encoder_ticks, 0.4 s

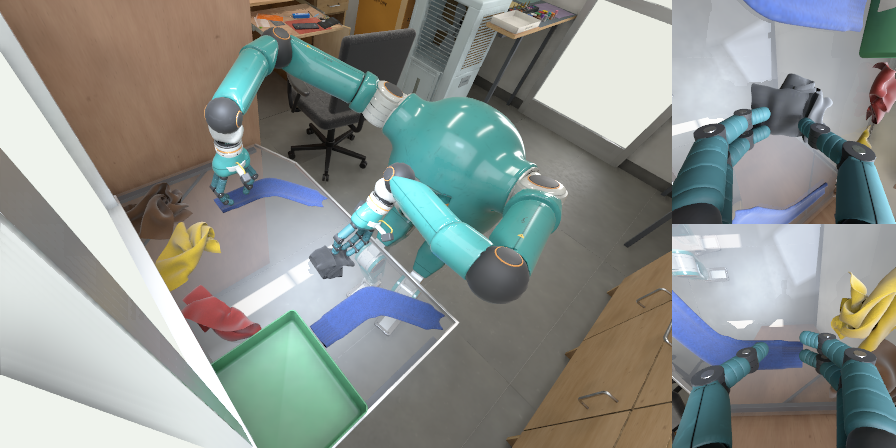R joints 131 82 -99 94 109 -85 41, 537 -319 934, 0 -1 -100, 100 -7 0, 34, tips 0 -26 145, 12 25 147, -12 25 146. L joints 125 38 -83 129 -114 88 110, 418 -34 888, 51 -10 -85, 84 -15 52, 31, tips 0 25 145, 12 -23 146, -12 -23 147. Torso joints 377. Base. Camera 814 228 1574, -50 -38 -78, -71 69 12
3539,2987,917,3122,3284,1083,2510,34,0,-26,145,12,25,147,-12,25,146,3472,2480,1098,3514,747,3053,3302,31,0,25,145,12,-23,146,-12,-23,147,377,0,0,2048

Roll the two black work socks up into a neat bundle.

3533,2985,915,3122,3283,1088,2509,34,0,-26,145,12,25,146,-12,24,146,3472,2473,1091,3532,745,3058,3327,31,0,24,145,12,-24,146,-12,-23,146,379,0,0,2048
